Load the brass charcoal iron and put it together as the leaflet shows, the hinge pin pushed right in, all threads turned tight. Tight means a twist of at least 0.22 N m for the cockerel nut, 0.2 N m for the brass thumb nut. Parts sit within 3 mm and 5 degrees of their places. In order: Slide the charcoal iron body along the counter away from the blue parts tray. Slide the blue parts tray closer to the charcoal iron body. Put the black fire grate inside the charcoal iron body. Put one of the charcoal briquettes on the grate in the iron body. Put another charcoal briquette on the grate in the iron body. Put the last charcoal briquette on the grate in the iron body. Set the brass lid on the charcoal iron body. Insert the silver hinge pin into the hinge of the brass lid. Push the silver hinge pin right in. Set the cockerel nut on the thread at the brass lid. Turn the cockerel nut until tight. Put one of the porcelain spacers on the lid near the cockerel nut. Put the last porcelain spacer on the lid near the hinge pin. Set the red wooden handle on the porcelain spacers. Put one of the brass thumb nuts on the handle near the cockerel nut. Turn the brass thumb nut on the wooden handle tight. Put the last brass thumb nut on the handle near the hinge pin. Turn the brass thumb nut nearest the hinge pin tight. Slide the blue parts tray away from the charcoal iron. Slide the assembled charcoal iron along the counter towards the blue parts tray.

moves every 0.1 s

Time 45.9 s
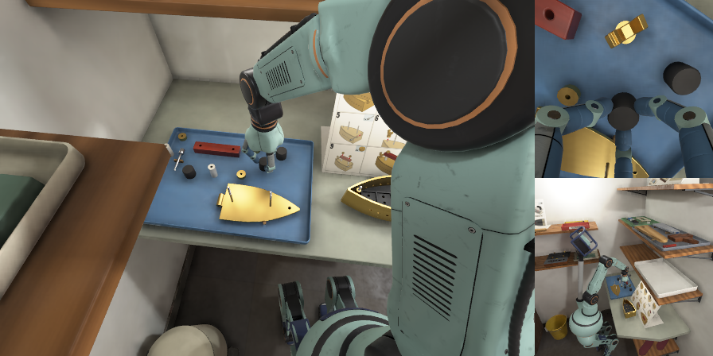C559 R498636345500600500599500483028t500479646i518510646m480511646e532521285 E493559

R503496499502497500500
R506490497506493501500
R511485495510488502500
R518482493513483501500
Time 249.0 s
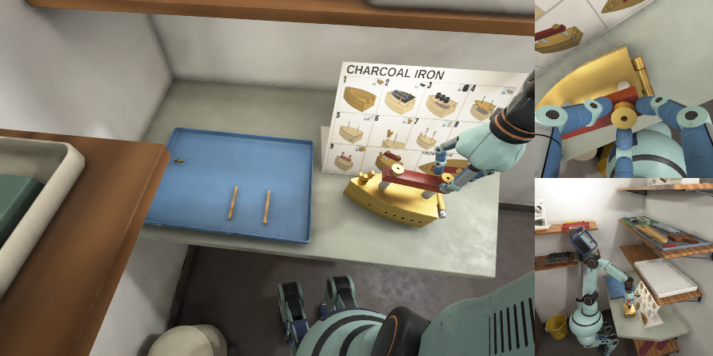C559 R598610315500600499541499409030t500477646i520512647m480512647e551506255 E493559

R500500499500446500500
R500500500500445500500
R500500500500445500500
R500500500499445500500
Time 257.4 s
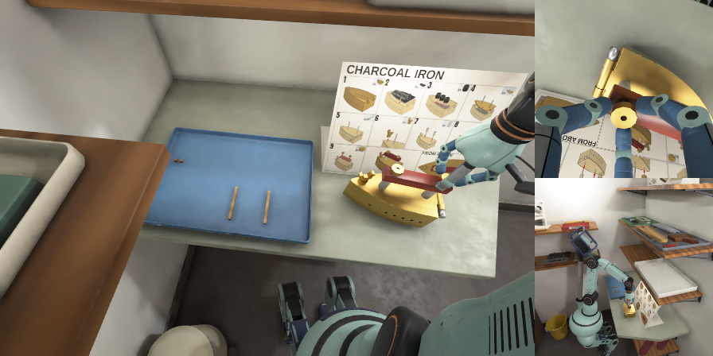C559 R598610315500600499406500534030t500477646i520512647m480511646e552506255 E493559

R500500500500445500500t500504500i496498500m504498500
R500500500500446500500
R500500500500450500500t500504500i496497500
R500500500500469500500t500499500i496497500m504498500
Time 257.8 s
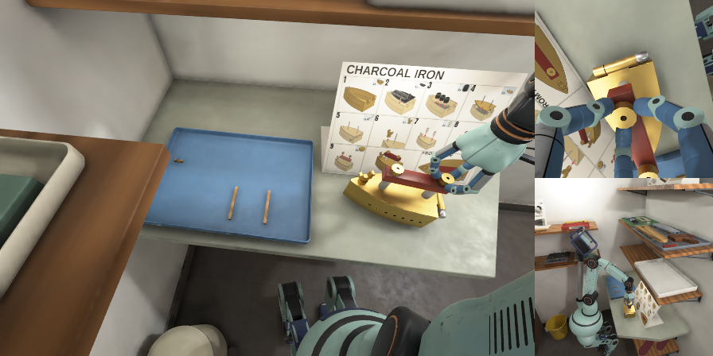C559 R598610315500600499415499447024t500480647i517510647m482510647e552506255 E493559

Ri495497500m500501500
Rt500503499i496498498m504499498
Rt500507497i492495495m508497496
R500500500500504500500t500505499i496497497m506498498
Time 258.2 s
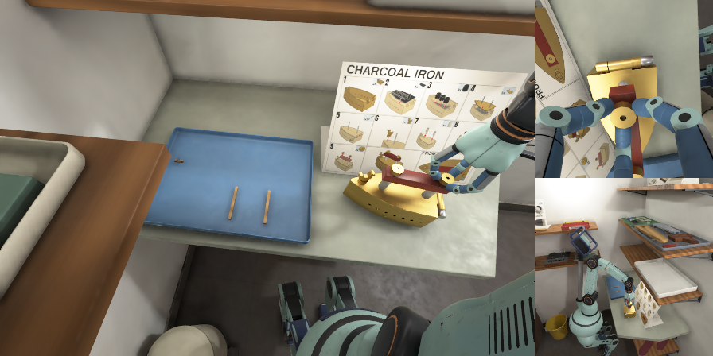C559 R598610315500600499421499439022t500480646i515509647m483509646e552506255 E493559

R500500500500523500500t500505498i494496497m507497497
R500500500500543500500t500505498i493496496m507496497
R500500500500552500500t500506498i491496496m508495497
R500500500500555500500
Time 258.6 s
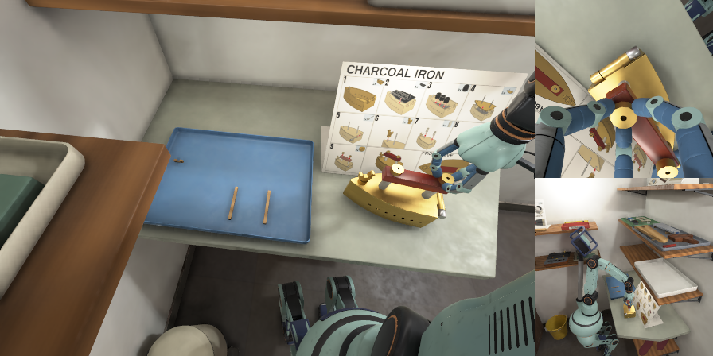C559 R598610315500600499402499479022t500481646i516509646m484509646e552506255 E493559

R500500500500555500500t500507498i490496496m509495496
R500500500500554500500t500508497i489495495m510494495
R500500499500554500500
R500500499500555500500i488494494
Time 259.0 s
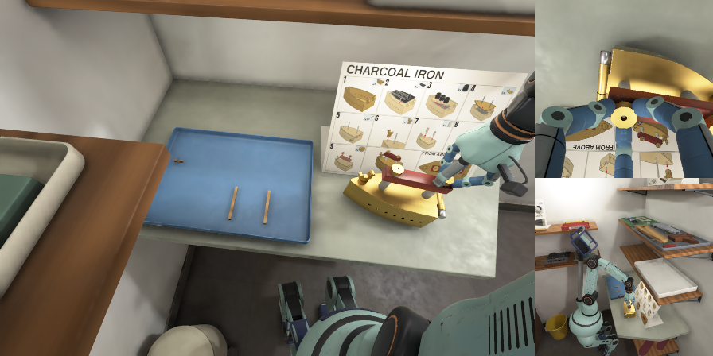C559 R598610315500600499425500566021t500481646i516509647m484509646e551506255 E493559

R500500500500555500500
R500500500500554500500
R500500500500554500500
R500500500500555500500
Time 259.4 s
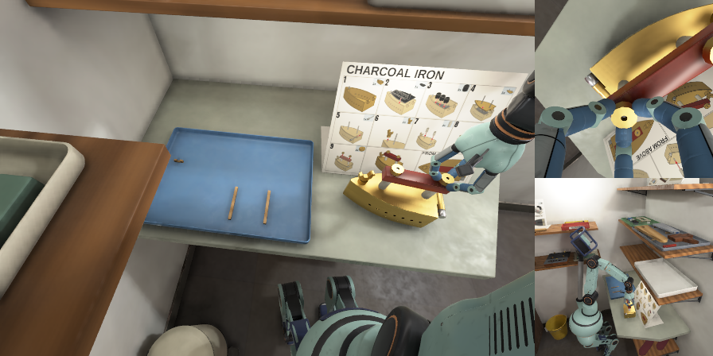C559 R598610315500600499498501600021t500481646i516509646m484509646e552506255 E493559

R500500500500554500500
R500500500500555500500
R500499500501554500500
R500499500501555500500
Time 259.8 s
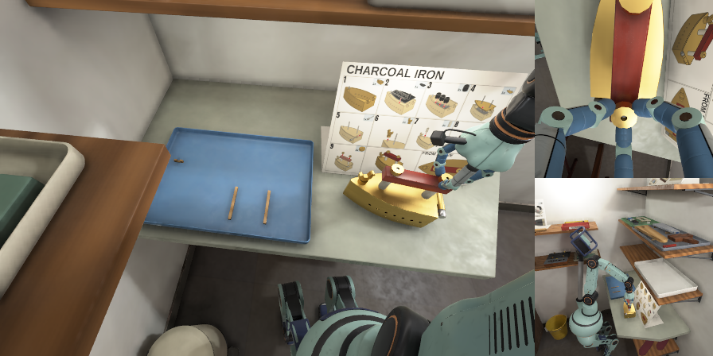C559 R598610315500600499564501577021t500481646i516509646m484509646e552506255 E493559

R500500500500555500500
R500500500500555500500
R500499500500554500500t500508496i489495494m511494494
R500499500501554500500
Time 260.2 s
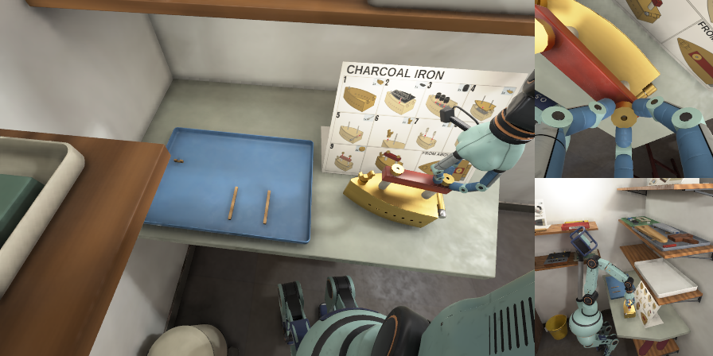C559 R598610315500600499600500494021t500481646i516509646m484509646e552506255 E493559

R500500500501555500500
R500499500500554500500
R500499500500555500500
R500499500500554500500
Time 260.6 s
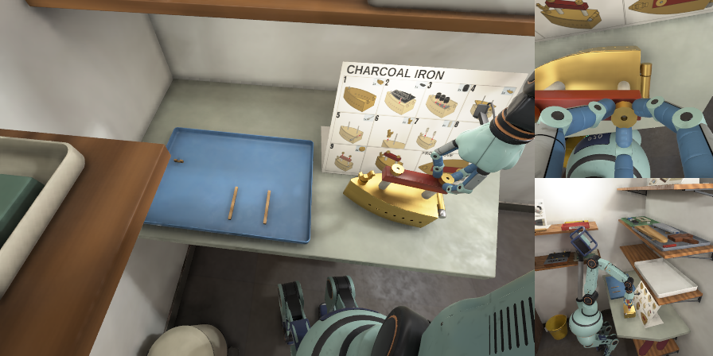C559 R598610315500600499563500422021t500481646i516509646m484509646e552506255 E493559

R500499500500555500500
R500499500500555500500t500506497i491497496m508496496
R500499500500554500500t500502499i497499499m503499499
R500499499500546500500t500499500i501501500m499500500
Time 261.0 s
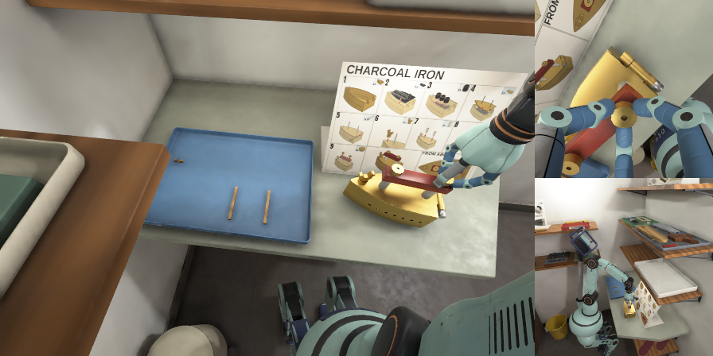C559 R598610315500600499495499400021t500481646i516509646m484509646e552506255 E493559

R500499499500509500500t500497500i503502500m497501500
R500499500500468500500
R500500500500450500500
R500501500500447500500m499501500
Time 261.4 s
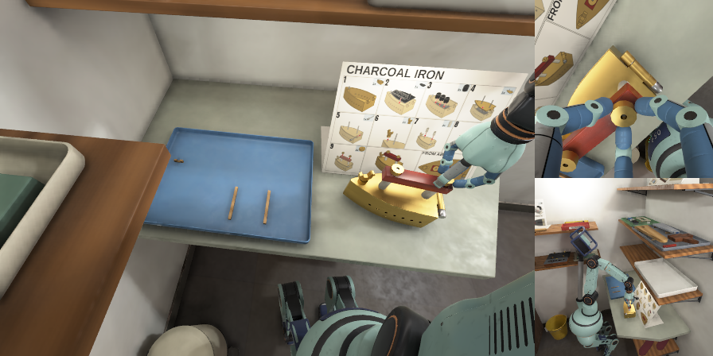C559 R598610315499600499510499401027t500478646i519511646m481510646e552506255 E493559

R500500500500446500500t500499500i501500500m499501500
R500500500500447500500m499501500
R500500500500446500500i501500500
R500500500500445500500
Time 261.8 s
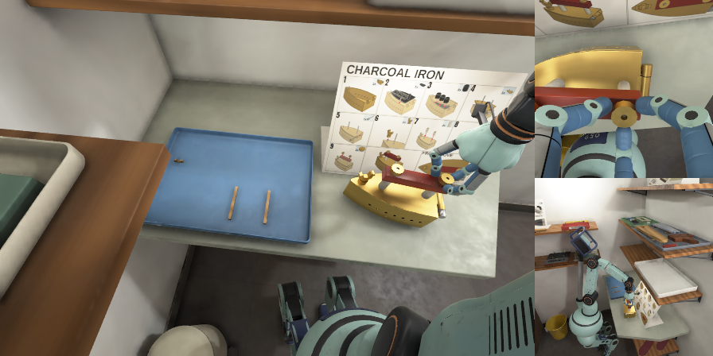C559 R598610315500600499574500432029t500477646i520511646m481511646e552506255 E493559

R500500500500447500500
R500500500500447500500
R500500500500446500500
R500500500500446500500
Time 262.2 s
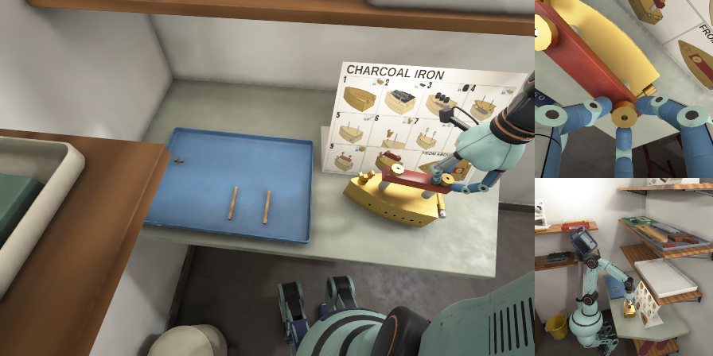C559 R598610315500600499600500507030t500477646i520511646m480511646e552506255 E493559

R500500500500446500500
R500500500500446500500
R500500500500447500500
R500500500500446500500
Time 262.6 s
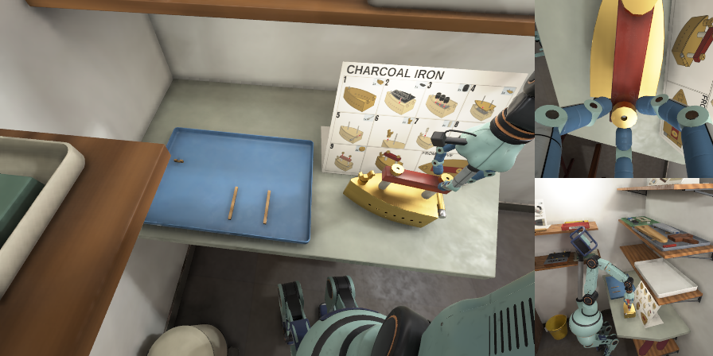C559 R598610315500600500554501584030t500477646i520511646m480511646e551506255 E493559

R500500500500446500500
R500500500500446500500
R500500500499447500500
R500500500499446500500
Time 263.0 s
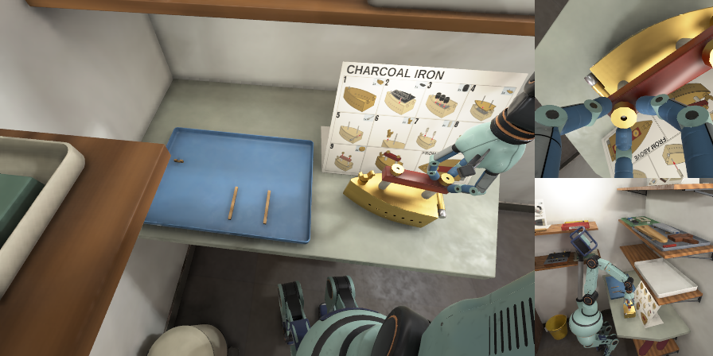C559 R598610315500600499475501597030t500477646i520511646m480511646e552506255 E493559

R500500500500446500500
R500500500500446500500
R500500500500446500500
R500500500500446500500t500504500i496498500m504498500
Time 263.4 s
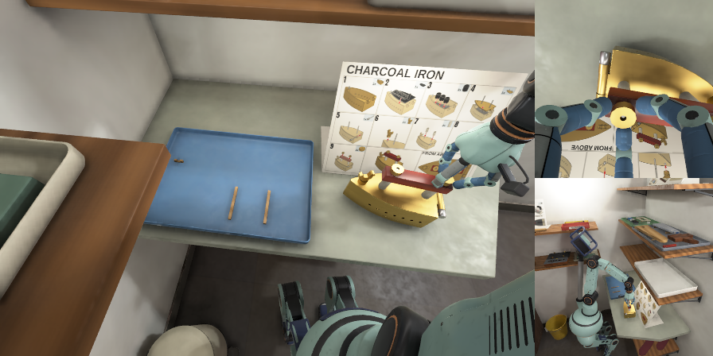C559 R598610315500600499412500547030t500477646i520511646m480511646e552506255 E493559

R500500500500447500500
R500500500500450500500i496498500
R500500500500469500500t500499500i496498500m499500500
Rt500501500i498499499m501499499
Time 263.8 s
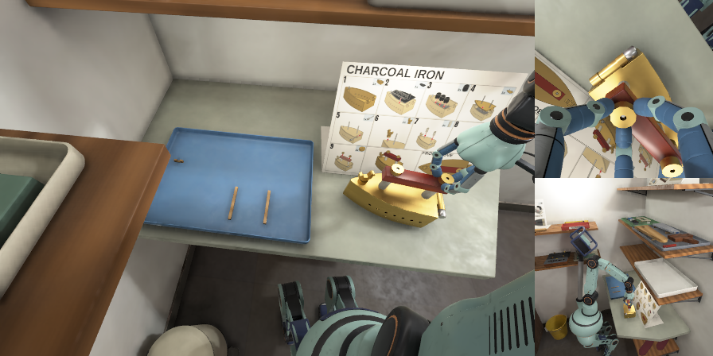C559 R598610315500600499401499483024t500480646i517510647m483510647e552506255 E493559

Rt500504498i495496497m506497497
Rt500507497i493495496m509495496
Rt500507497i493494496
Rt500512495i486491492m514492493
R500500500500503500500t500517492i479487487m521488488
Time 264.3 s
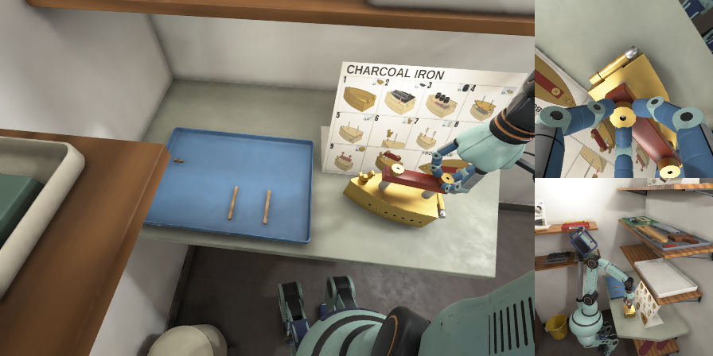C559 R598610315500600499402500483021t500481646i516509646m484509646e552506255 E493559

R500499500500522500500t500518491i478487486m521487487
R500499500500543500500i478486486m521487487
R500499500500552500500t500518490i477487485m521486486
R501499500500553500500t500520489i475485483m524484484
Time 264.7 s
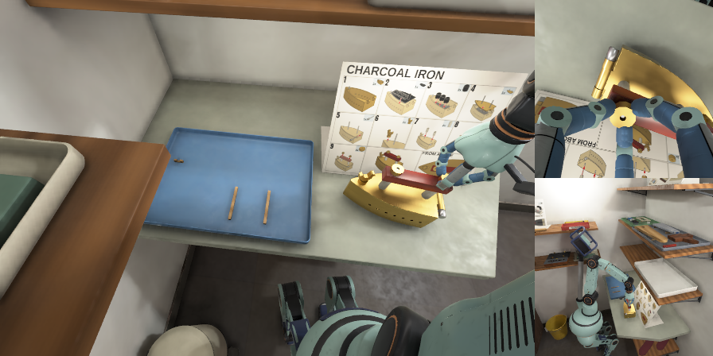C559 R598610315500600499410500544020t500482646i516508646m485509645e552506255 E493559

R501499500500552500500t500523487i472484480m526483481
R500499500500552500500i471484479m527482480
R500499499500554500500
R500499499500554500500
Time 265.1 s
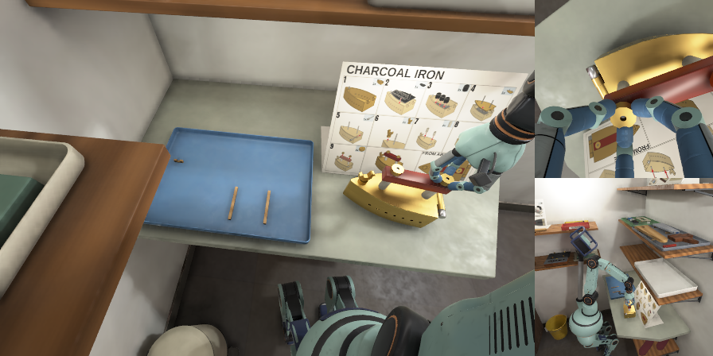C559 R598611315499600499460501592019t500482645i515508646m485510645e552506255 E493559

R500499499500553500500
R500499499500552500500
R500499499500554500500
R500499499500553500500m526481480
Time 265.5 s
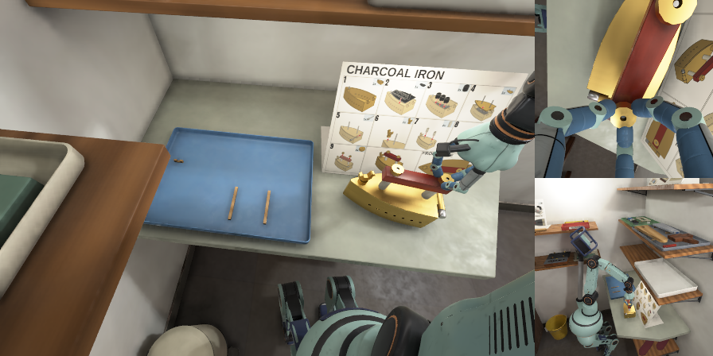C559 R598611315500600499548501588019t500482645i515508646m486510645e552506255 E493559

R500499499500553500500
R500499499500554500500
R500499499500553500500
R500499499500553500500
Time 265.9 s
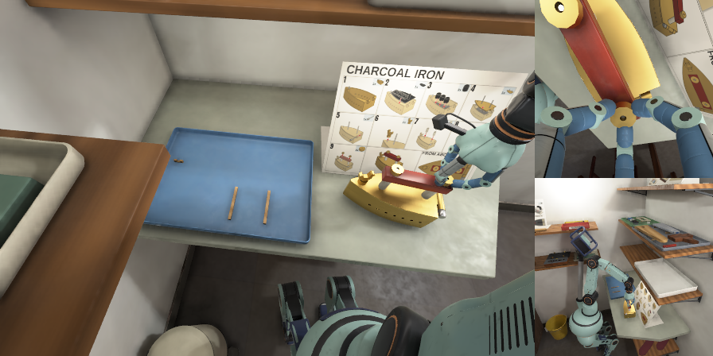C559 R598611315500600499597500526019t500482645i515508646m486510645e552506255 E493559

R499499499500553500500
R499499499500553500500m525480480
R499499500500553500500
R499499500500554500500i470485479m522478481
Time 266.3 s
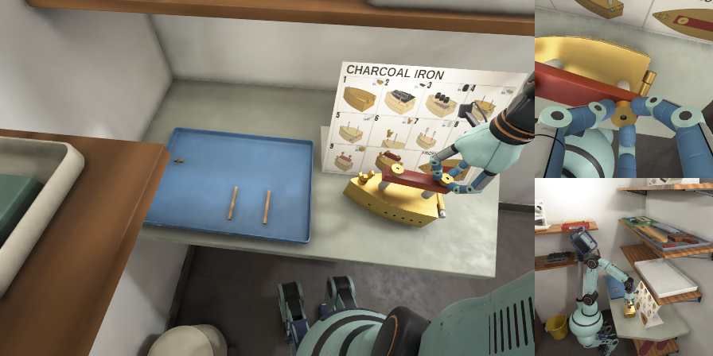C559 R598611315500600499585500448019t500482645i517506646m489512645e552506255 E493559

R499498500500554500500
R500498501500550500500i468488478m520475481
R500499501500532500500
Ri467491478m517472481
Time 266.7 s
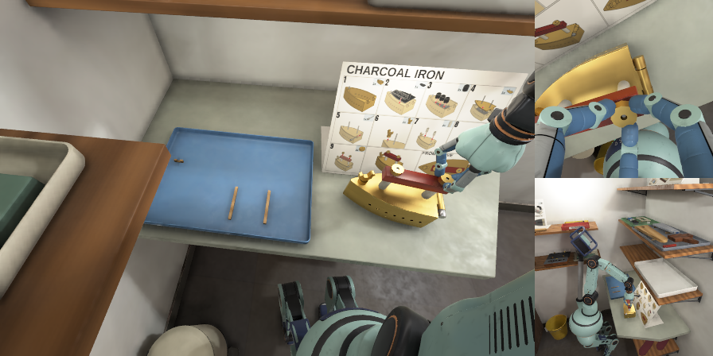C559 R598611315499600499543499410019t500482645i518504646m490513645e552506255 E493559

hold
Rt501523487i466492479m516470481
R500498500500503500500
R500498500500513500500t501523487i466493479m516469480
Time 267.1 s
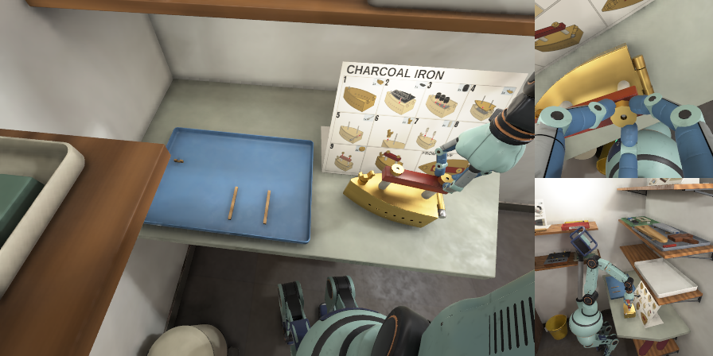C559 R598611315499600499539499408019t500482645i517505646m490513645e552506255 E493559

R500499501500521500500
R500499501500515500500t501523487i466494479m515468480
Rt501523487i466494479
R500499500500502499500t501523487m515467480
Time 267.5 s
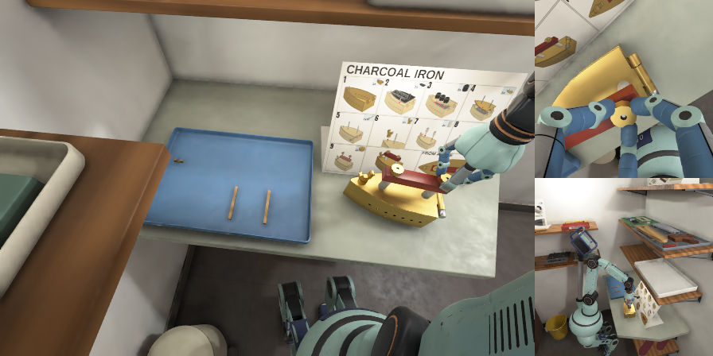C559 R598611315500600499524499403019t500482646i516507646m490513645e552506255 E493559

Rt501523487i467494480m515466480
Rt502524487m514466480
R500499501t501518491i476490486m513474485
Rt500507497i492497496m506493496
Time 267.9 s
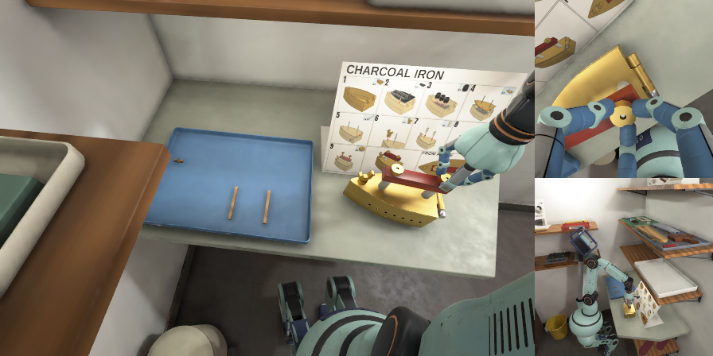C559 R598611315500600499524499403019t500481646i515508646m489512645e551506255 E493559

R500499501t500499500i502499500m500501500
Rt500497500i503501500m497502500
Rt500496500i504502500m496501500
hold
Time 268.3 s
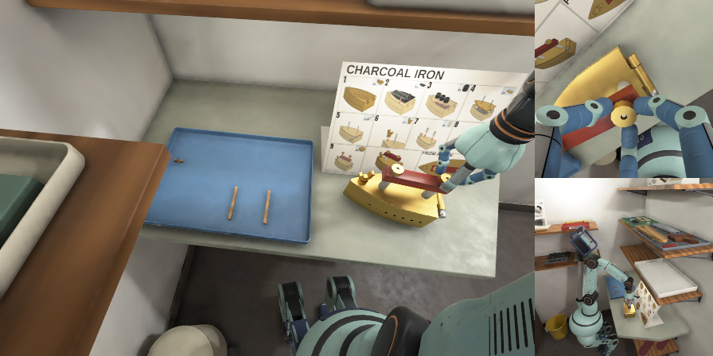C559 R598610315500600499523499403027t500478646i519510646m486515645e551506255 E493559

Rt500499500i502501500m498500500
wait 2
Ri501501500m497500500
Rt500499500m495499500
Rt500498501i502502501m494498501
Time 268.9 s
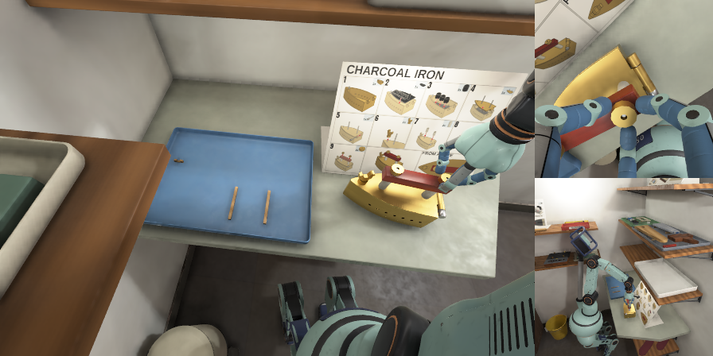C559 R598610315500600499523499403029t500477646i520511646m484515645e551506255 E493559

hold
R500498500t500493500i506504500m492502501
R500489500t500491500i508505500m491504501
R499481500500498500500
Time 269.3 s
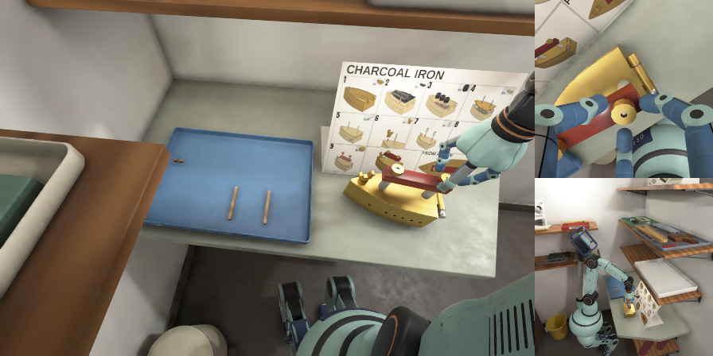C559 R598609315500600499523499403038t500473647i524513647m477514646e551506254 E493559

R493483502499488499500t500495500m495502500
R487490505498477498500
R481494507497471497500
R478496507498468497500
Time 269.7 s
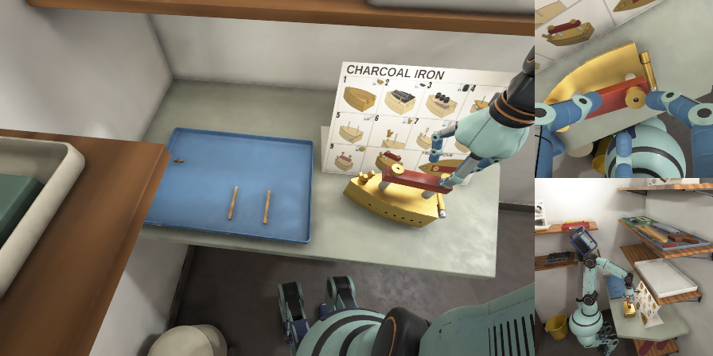C559 R594603316503600498545497411052t500466646i529517647m471517647e549506251 E493559

R475497507499467498500
R473497507499467499500
R472499507500467499500
R471500506502467499500
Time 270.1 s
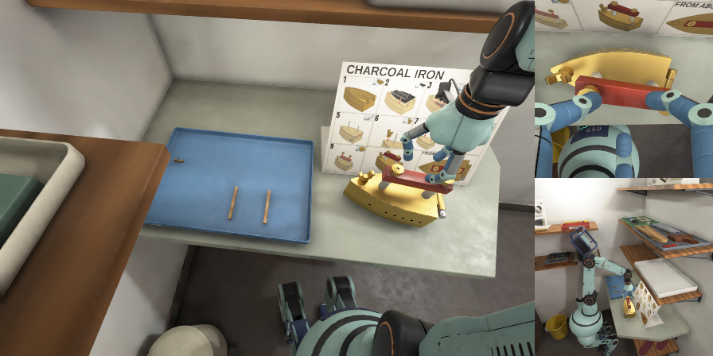C559 R582602320508600499586493449052t500466646i530517647m471517647e548505246 E493559

R470501505503467499500
R470501505503467499500
R471502503504468499500
R470502503505468499500
